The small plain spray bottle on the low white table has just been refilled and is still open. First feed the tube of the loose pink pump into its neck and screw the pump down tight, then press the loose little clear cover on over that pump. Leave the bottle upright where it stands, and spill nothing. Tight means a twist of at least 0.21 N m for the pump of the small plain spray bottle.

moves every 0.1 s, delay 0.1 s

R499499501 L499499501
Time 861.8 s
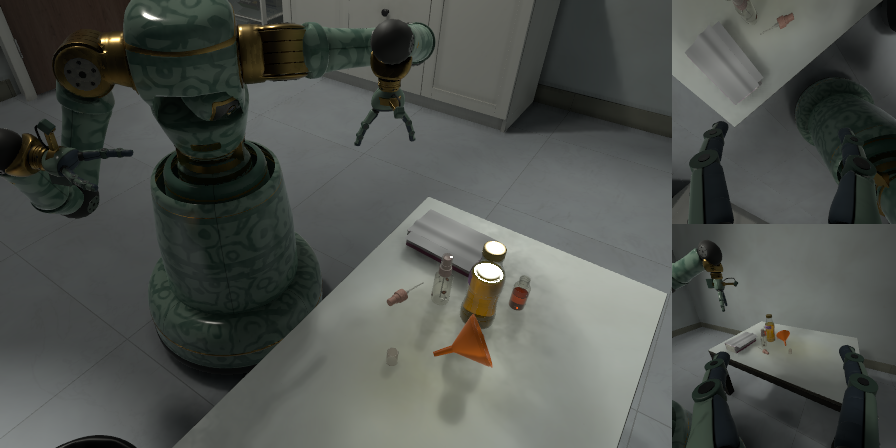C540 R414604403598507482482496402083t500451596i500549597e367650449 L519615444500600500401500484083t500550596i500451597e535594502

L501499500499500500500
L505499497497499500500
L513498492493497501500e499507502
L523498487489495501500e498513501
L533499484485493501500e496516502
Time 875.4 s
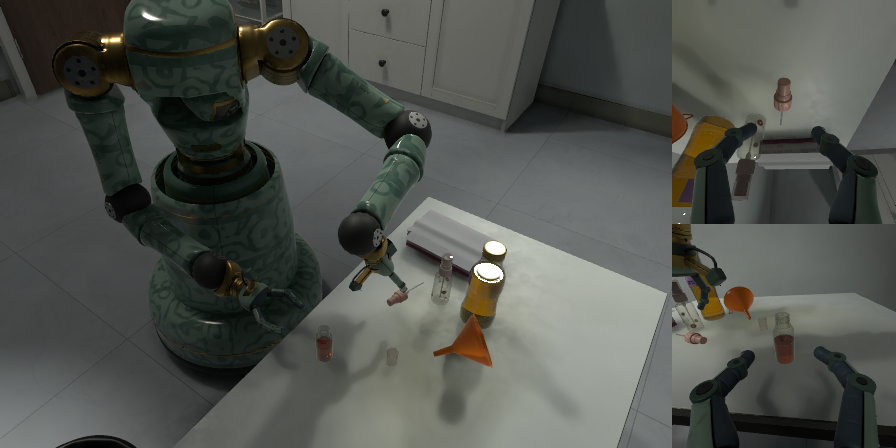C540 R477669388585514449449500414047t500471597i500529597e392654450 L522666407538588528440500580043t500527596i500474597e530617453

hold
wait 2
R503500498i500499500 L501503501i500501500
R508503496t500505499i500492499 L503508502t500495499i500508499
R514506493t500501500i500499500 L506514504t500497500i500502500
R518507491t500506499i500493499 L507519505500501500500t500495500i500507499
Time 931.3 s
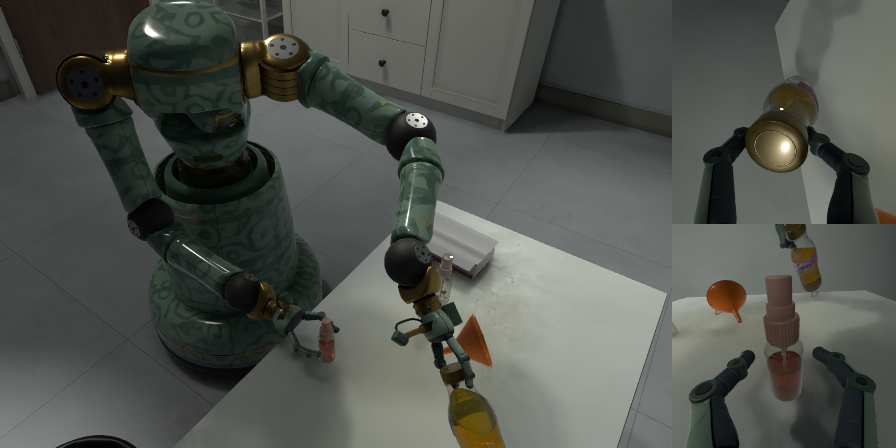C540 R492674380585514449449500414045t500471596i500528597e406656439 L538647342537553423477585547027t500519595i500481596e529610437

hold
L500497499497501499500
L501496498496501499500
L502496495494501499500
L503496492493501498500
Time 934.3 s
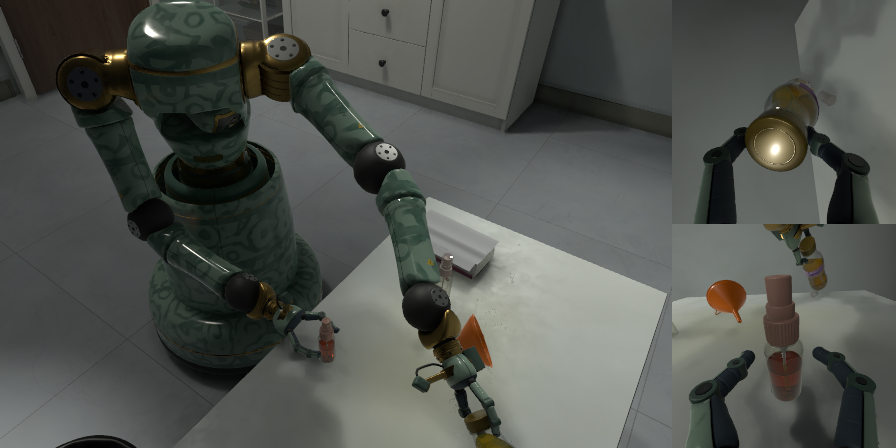C540 R492674379585514449449500414045t500471596i500528597e406657439 L545653329537539416482592535027t500519595i500481596e515616424

L501500502500501501500
L501501503501502502500
L500498505502502502500
L499495508503501502500
L497494509503500502500
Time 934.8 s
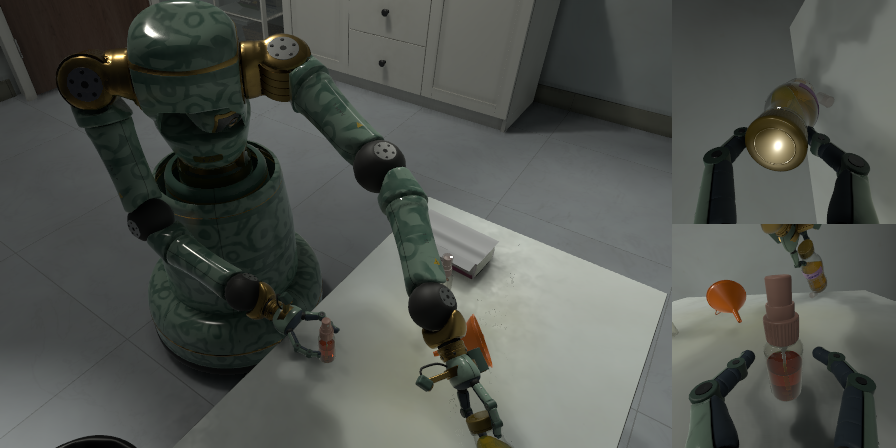C540 R492674379585514449449500414045t500471596i500528597e406657439 L545654330533543416480590539027t500519595i500481596e517614425

L496494510504500502500
L496492510505500502500
L496492510506500502500e508486503
L496492510506500503500
L497491510506500503500
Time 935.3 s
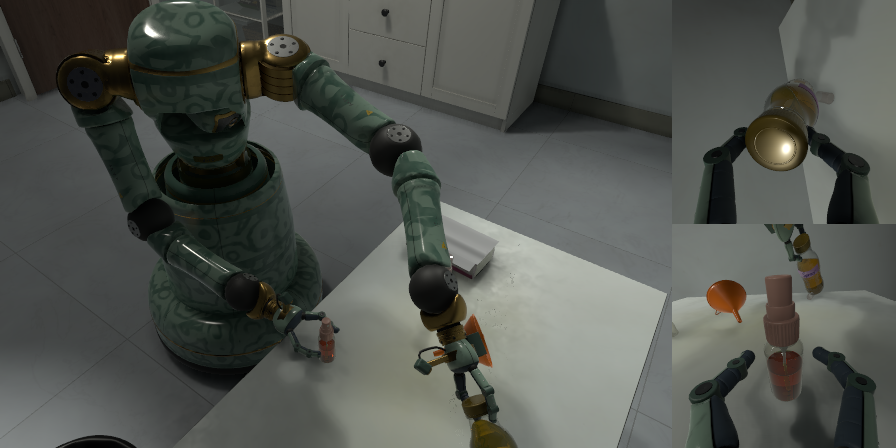C540 R492674379585514449449500414045t500471596i500528597e406657439 L544651334531553421476584548027t500519595i500481596e523607429

L497493508505500503500
L497494505503500502500
L498496503
L499497502500500500500
hold
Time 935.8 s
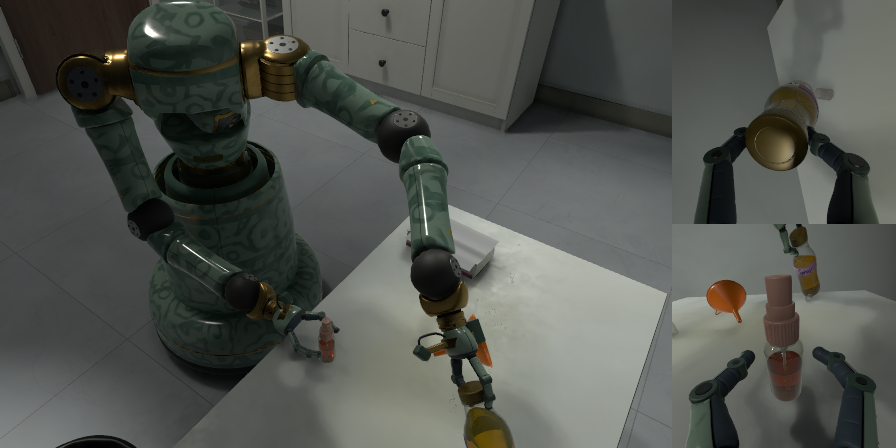C540 R492674379585514449449500414045t500471596i500528597e406657439 L543650337529560425472580554027t500519595i500481596e524605430

hold
hold
hold
hold
L499498501
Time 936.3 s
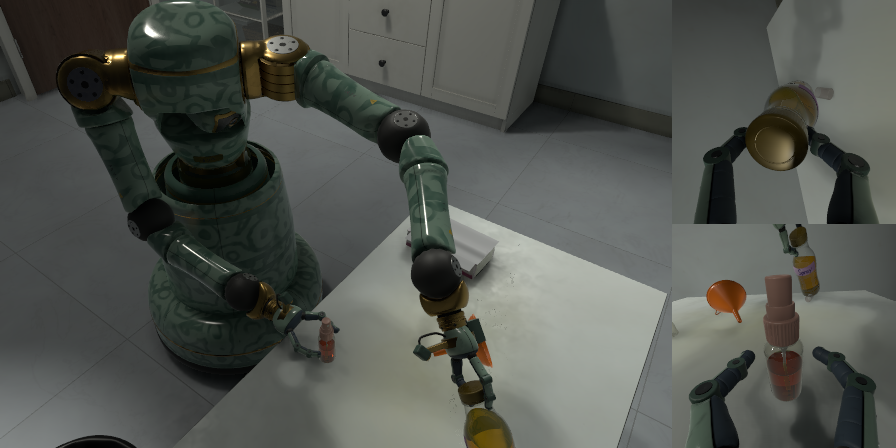C540 R492674379585514449449500414045t500471596i500528597e406657439 L543650337528561426472579554027t500519595i500481596e524605430

hold
hold
L499497500
L499496498500500501500
L498496495501500502500
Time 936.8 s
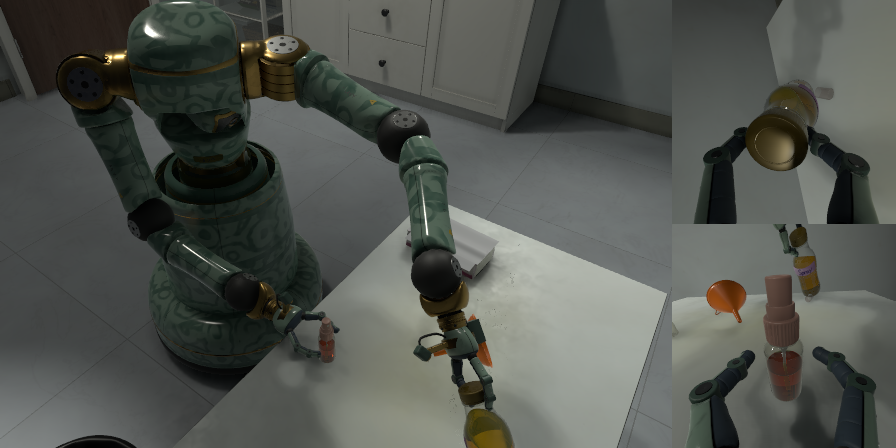C540 R492674379585514449449500414045t500471596i500528597e406657439 L543650337528561426472579554027t500519595i500481596e524605429

L497495494502500503500
L497494495502499503500
L496494497503498503500
L495494500504498504500
L494494503506498504500
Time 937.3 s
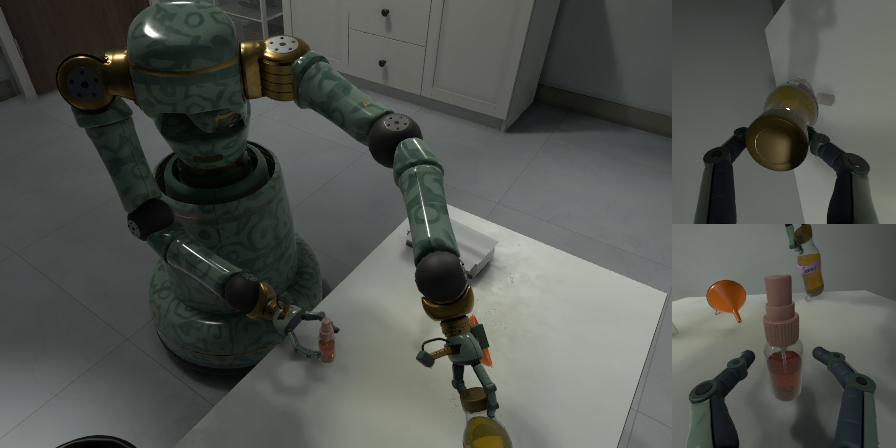C540 R492674379585514449449500414045t500471596i500528597e406657439 L542648334526567430466574558027t500519595i500481596e520604424

L493494507506498503500
L492494510506499503500
L493494511506500504500
L493494511506500504500
L492494511506500503500
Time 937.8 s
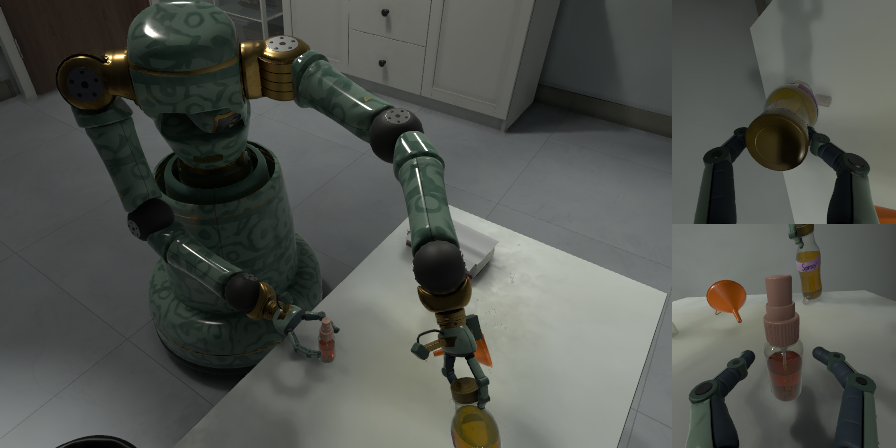C540 R492674380585514449449500414045t500471596i500528597e406657439 L539646337521577439460563566027t500519595i500481596e521601426

L492494511506500503500t500473487i500539469
L494495509504500503500
L495496506503500502500
hold
L498497502
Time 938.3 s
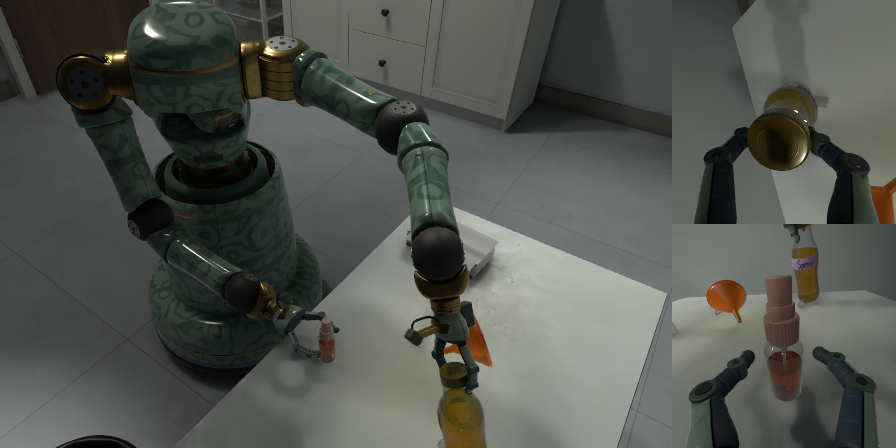C540 R492674379585514449449500414045t500471596i500528597e406657439 L536645341517583447457555571027t500519596i500482596e523599427

hold
hold
hold
L500498502501500500500
L499497504502500501500
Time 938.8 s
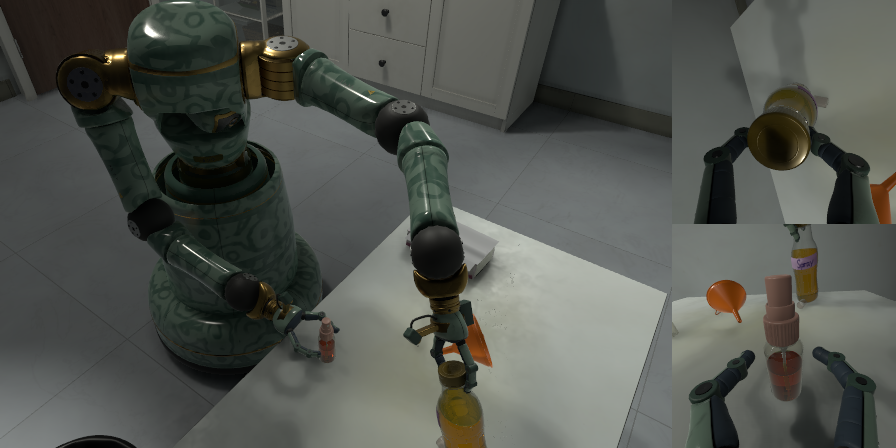C540 R492674379585514449449500414045t500471596i500528597e406657439 L536645341517583447457555571027t500519596i500482596e523599427

L497497506503500502500
L496497509504500502500
L495497511504500502500
L493496513503500502500
L492496513503500502500e505495505
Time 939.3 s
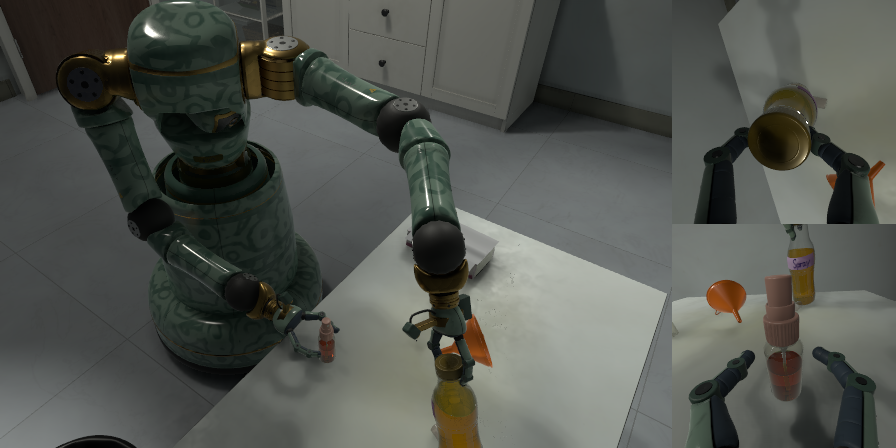C540 R492674379585514449449500414045t500471596i500528597e406657439 L535645345514587453455548575027t500520596i500482596e525598429

L492497513503500502500e504495503
L492497512503500502500
L493497511503500502500
L494497509502500501500
L495497507501500501500
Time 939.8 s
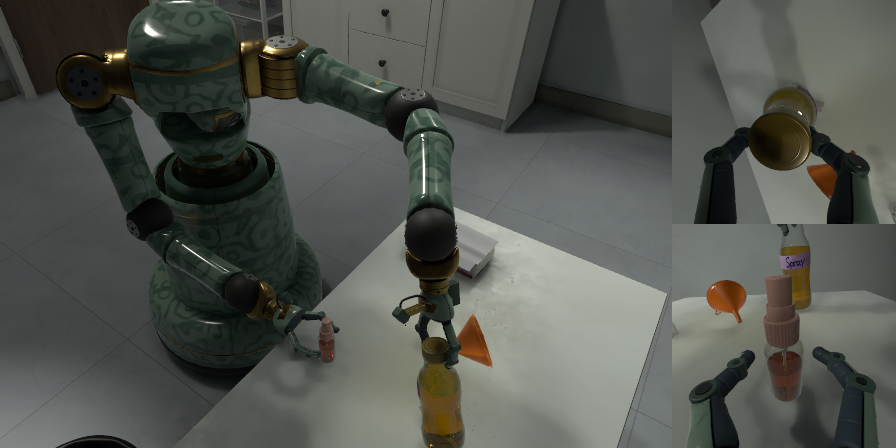C540 R492674379585514449449500414045t500471596i500528597e406656439 L531644351510590458453541578027t500520596i500482596e528596433

L498495503501500501500
L501492498
L502488496501500500500
L503484496
L504480497
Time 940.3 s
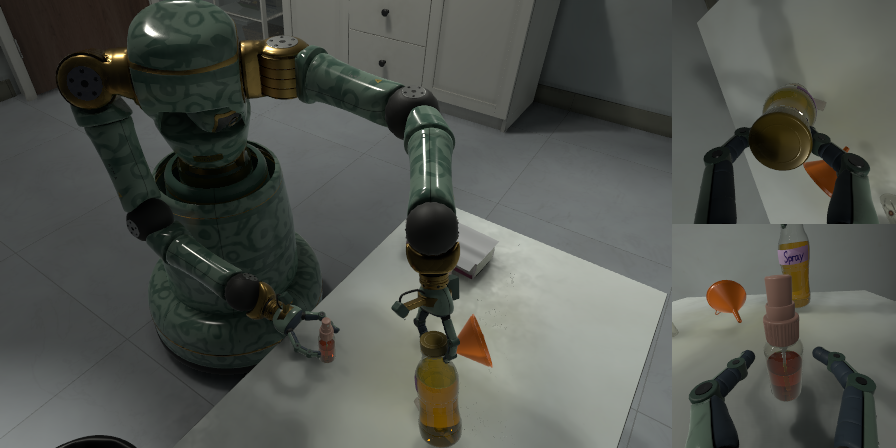C540 R492674379585514449449500414045t500471596i500528597e406656439 L531641351509592461452539579027t500520596i500482596e526595431

L504479498500500500500
L503482500501500501500t500471486
L501487500
L500492501
hold
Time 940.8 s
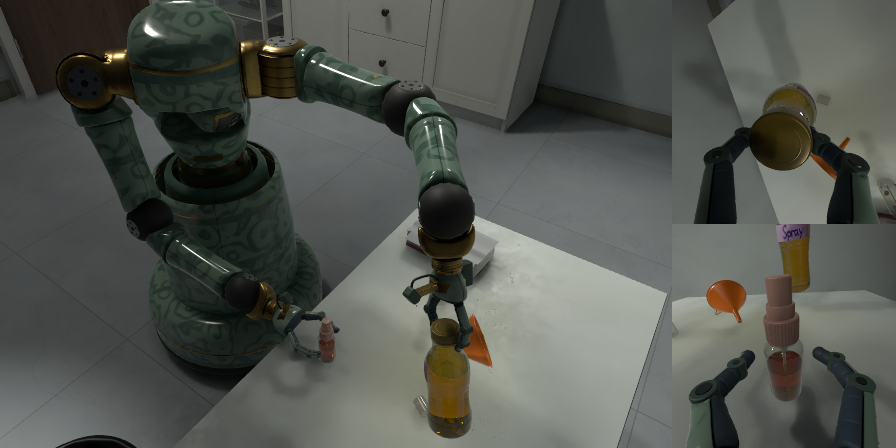C540 R492674379585514449449500414045t500471596i500528597e406656439 L533633350508592462452537579027t500520596i500482596e525592430

hold
hold
hold
L500494504
L502489508501501500500
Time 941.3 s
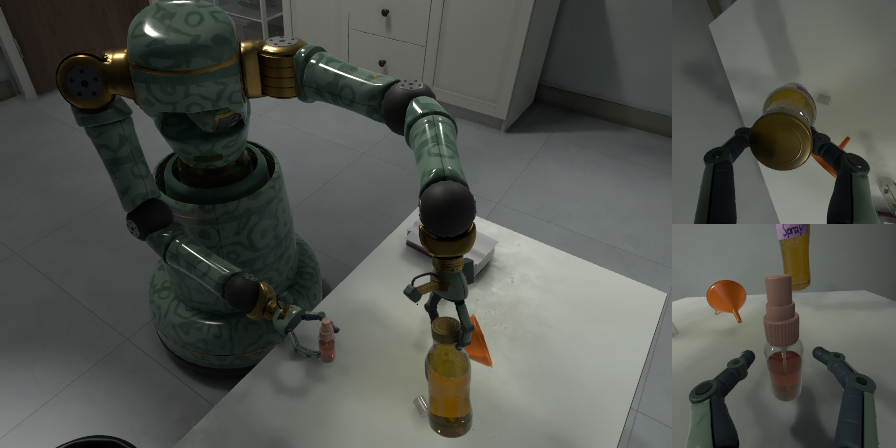C540 R492674379585514449449500414045t500471596i500528597e406656439 L534633350508592462452537579027t500520596i500482596e525592430

L506482514502501501500
L510477519503501502500
L513475523504501502500
L514475524504501502500
L515476525504501502500
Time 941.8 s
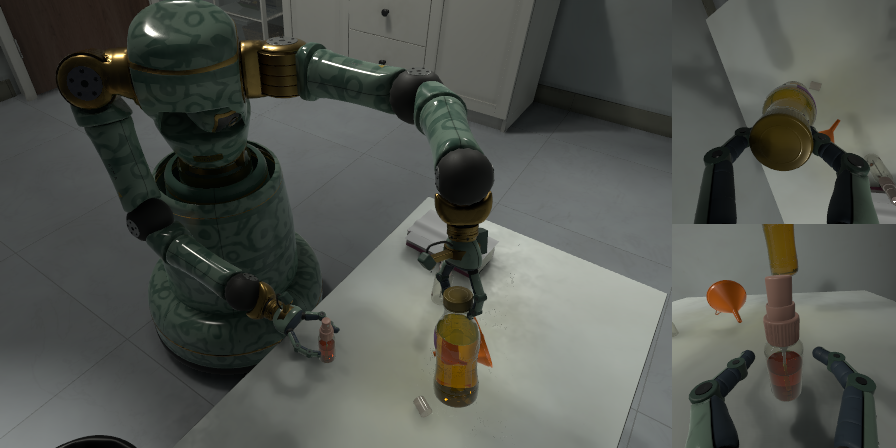C540 R492674380585514449449500414045t500471596i500528597e406656439 L539623359505594467452531582027t500520596i500482596e530588437

L515478526504502502500
L516480528504502502500
L517482528504501503500e507492513
L517485528504501503500t500471485i500537471
L517487529504501502500
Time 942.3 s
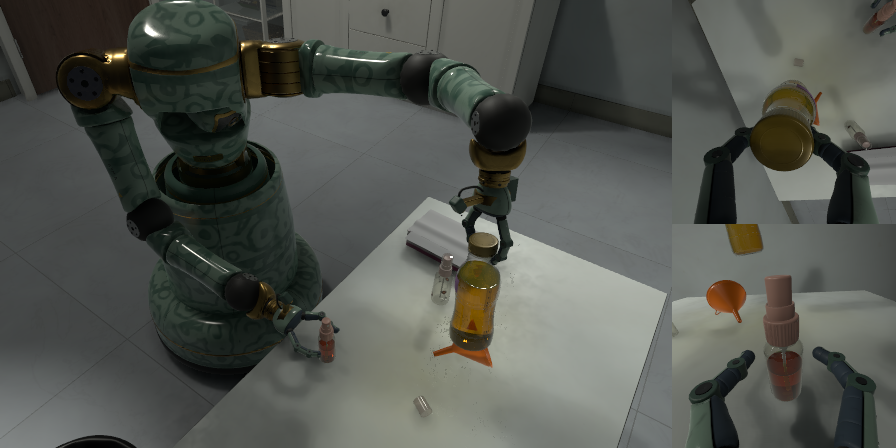C540 R492674380585514449448500414045t500471596i500528597e406657439 L548613373500597474453522585027t500520596i500482596e534584446

L517490531504501502500
L518493531505501502500
L518498532505502502500
L517503531504501502500
L515510530
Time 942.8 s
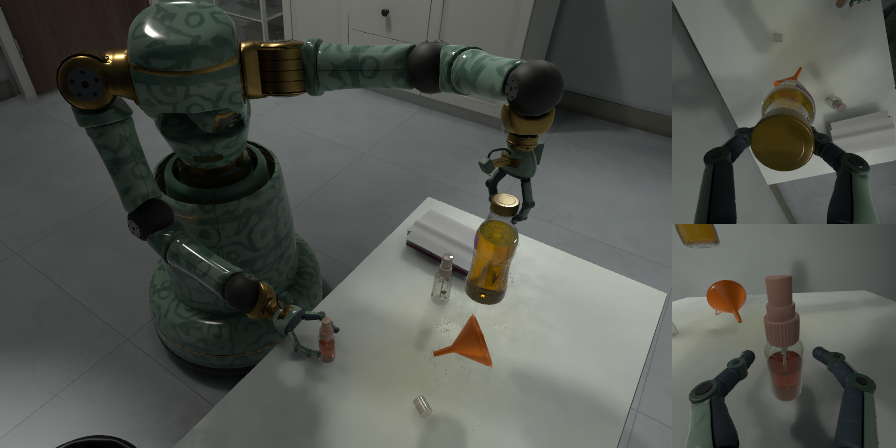C540 R492674380585514449449500414045t500471596i500528597e406657439 L558611390495598483455513588027t500520596i500482596e538585455

L512516527501500500500
L508522522
L506527517
L503527511
L501526506
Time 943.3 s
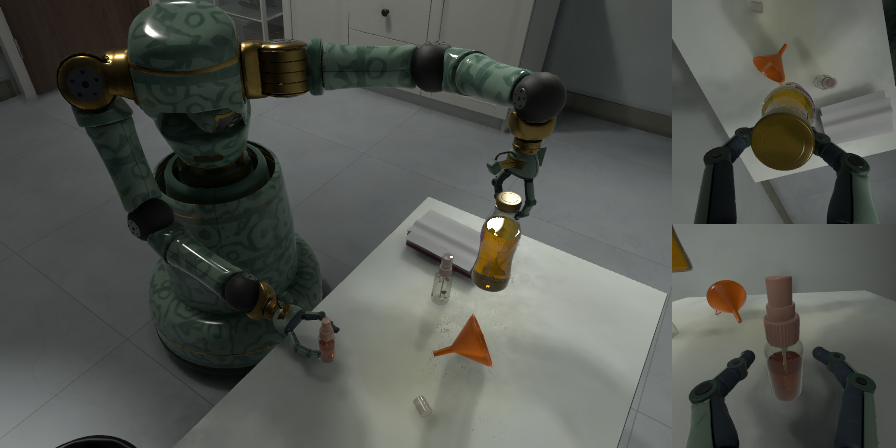C540 R492674380585514449449500414045t500471596i500528597e406657439 L564623401494599485455511588027t500520596i500482596e540591466

L500523503
L499519501
L499517500
L499516501
L499511501
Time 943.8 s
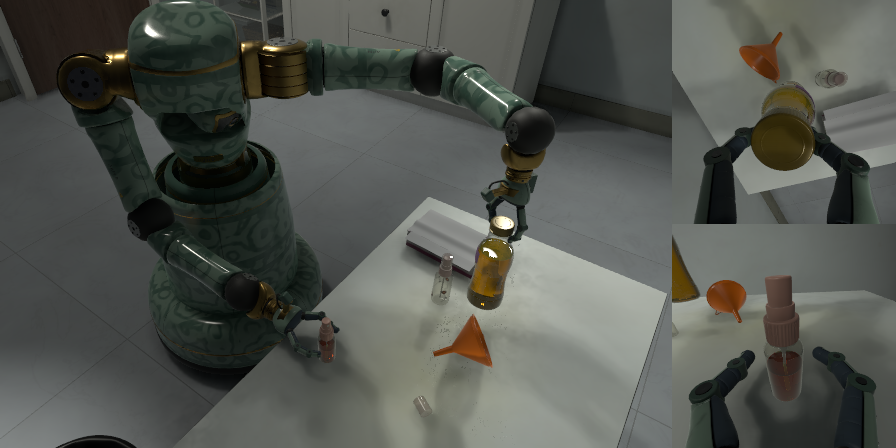C540 R492674380585514449449500414045t500471596i500528597e406657439 L564636402494599485455511588027t500520596i500482596e541593467

L499506501
hold
hold
hold
hold
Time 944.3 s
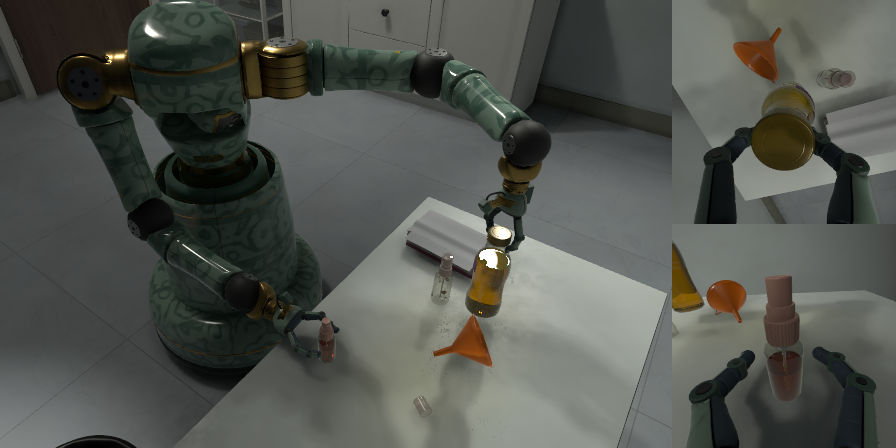C540 R492674380585514449449500414045t500471596i500528597e406657439 L564639402494599485455511588027t500520596i500482596e541594467

hold
L500501501500500501500
L500504500
L500507500500501502500
L501508500
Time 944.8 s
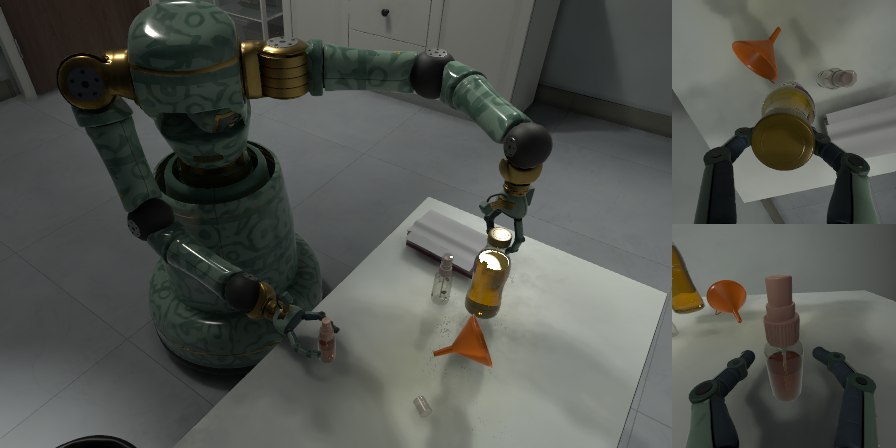C540 R492674380585514449449500414045t500471596i500528597e406657439 L565641402493599485455511589027t500520596i500482596e540594466

L501508500500500501500
L500506500
L499504500500500501500
L499503501
L499501501
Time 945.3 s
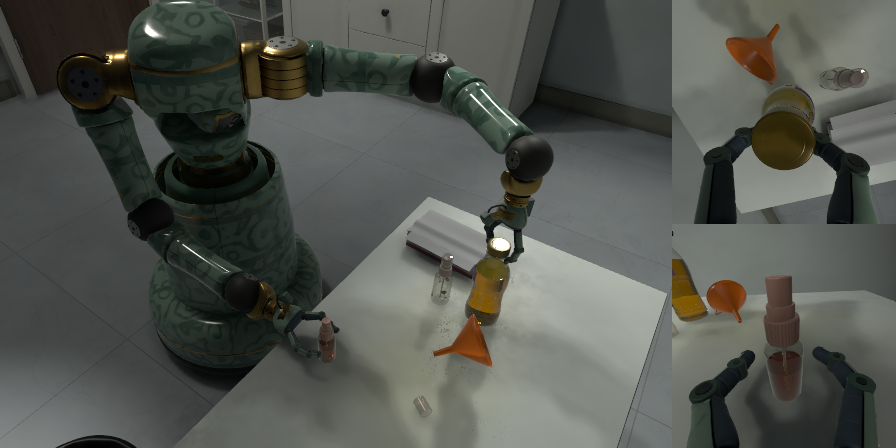C540 R492674380585514449449500414045t500471596i500528597e406657439 L565645402491598485455509589027t500520596i500482596e540595464

L499500501
hold
hold
hold
hold
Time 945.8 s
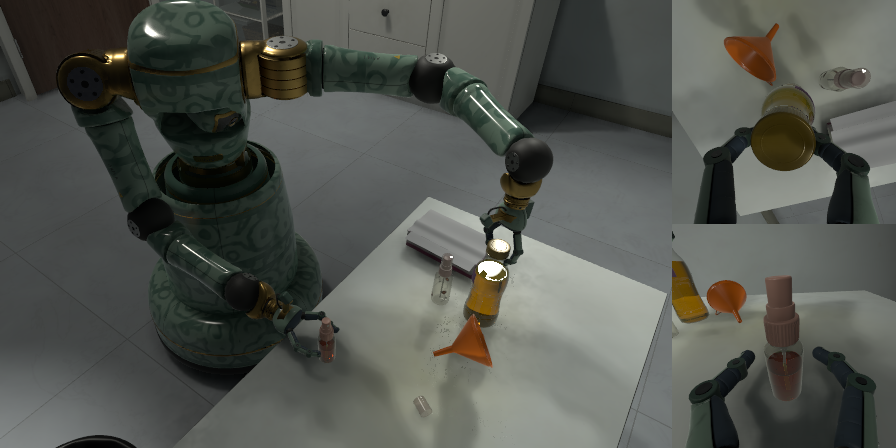C540 R492674380585514449449500414045t500471596i500528597e406656439 L565646402491598485455509589027t500520596i500482595e540595464

hold
L499500501t500484495i500523490
Lt500499500i500501500
Lt500502500i500498500
Lt500504500i500497500
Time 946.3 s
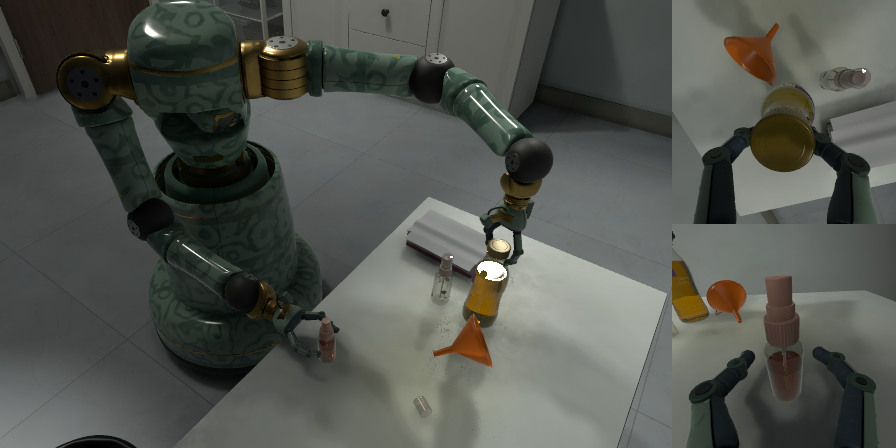C540 R492674380585514449449500414045t500471596i500528597e406657439 L565646402491598485455509589030t500521596i500480596e540595464

Lt500510500i500490501
Lt500514500i500485501
Lt500510500
Li500493500
hold
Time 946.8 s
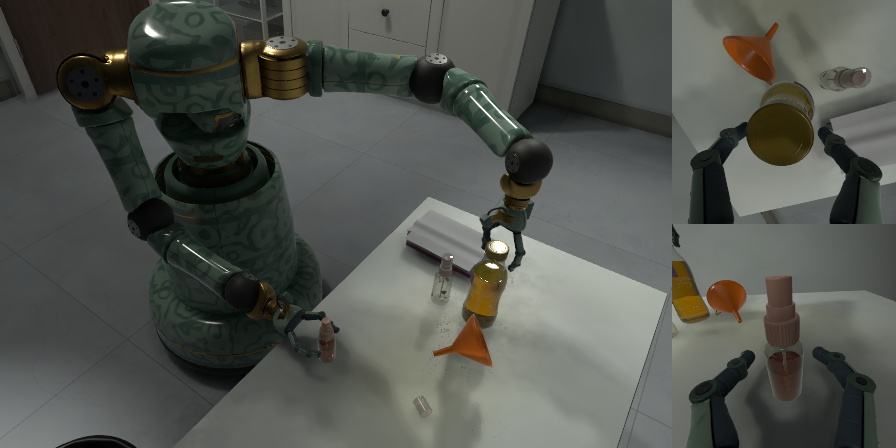C540 R492674380585514449449500414045t500471596i500528597e406657439 L565646402491598485455509589057t500535596i500466597e540595464

hold
hold
hold
L499497501
L499494501
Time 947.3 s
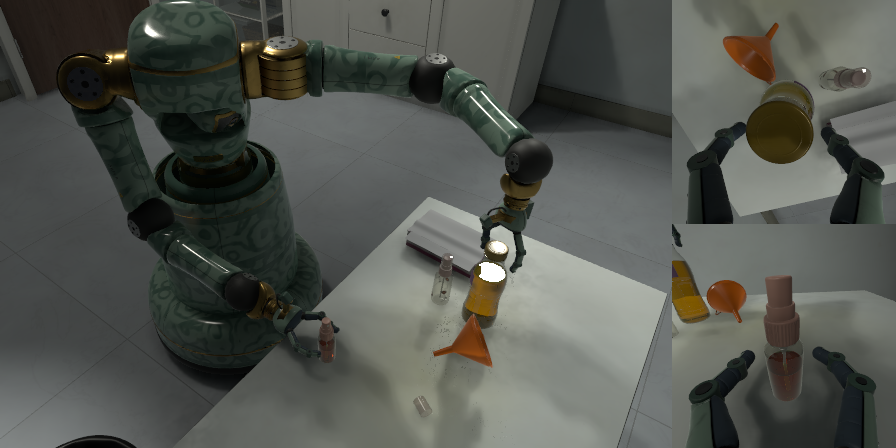C540 R492674380585514449449500414045t500471596i500528597e406657439 L565646402491598485455509589059t500535596i500465597e540595464

L499488500
L498480500
L495475496500497500500e500492497
L489474490499492501500
L480480482496486502500
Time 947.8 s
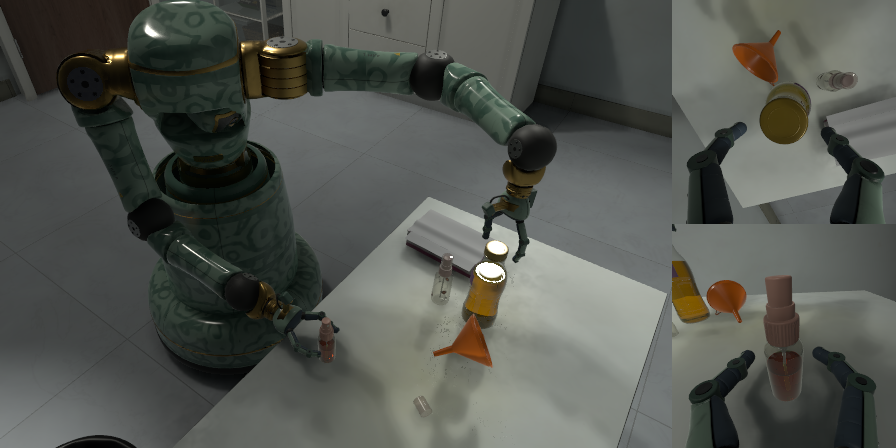C540 R492674380585514449449500414045t500471596i500528597e406657439 L564637400491598484452509587059t500535596i500465597e540592464

L472490475494478503500
L467500470493472505500
L466510469492468506500
L467517470492467505500
L468522471492466505500
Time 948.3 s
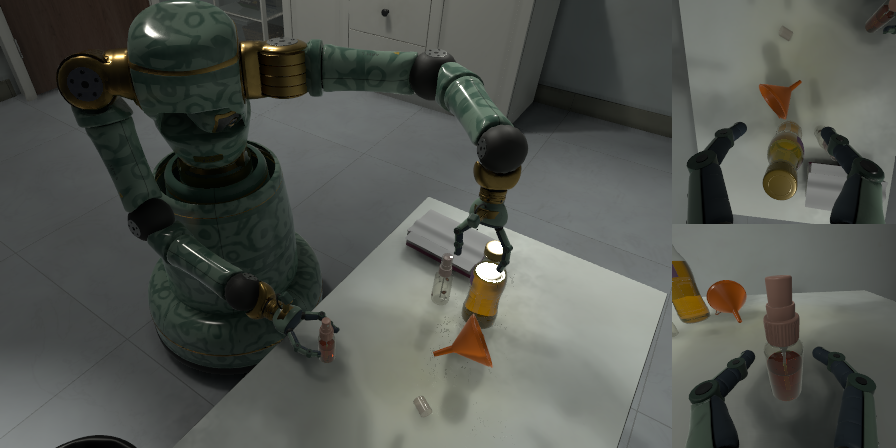C540 R492674380585514449449500414045t500471596i500528597e406657439 L550636387493595471421513559059t500535596i500465597e540593462

L470526472492466506500
L472530473491466506500e494506477
L474533474491467505500e491507472
L477534475492467505500
L481537477493470505500
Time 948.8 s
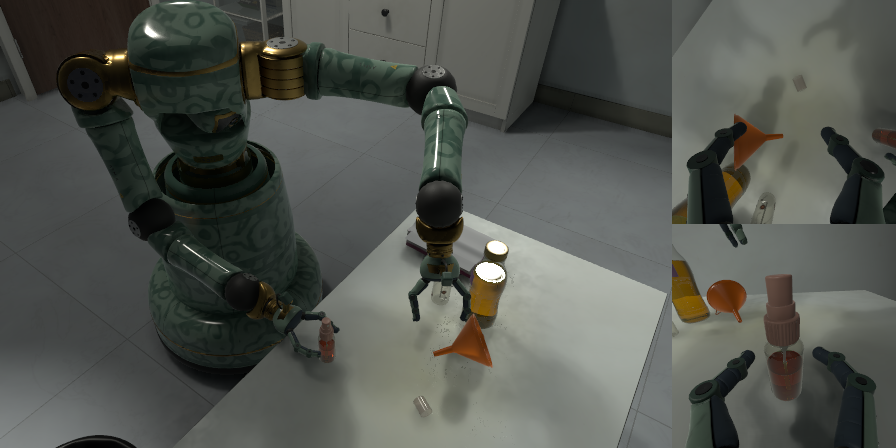C540 R492674379585514449448500414045t500471596i500528597e406656439 L534653370509589456400507494059t500535596i500465597e536597448

L486538480494476504500
L491532485496484503500
L495522491498492501500
L498512496499497500500
L499504499
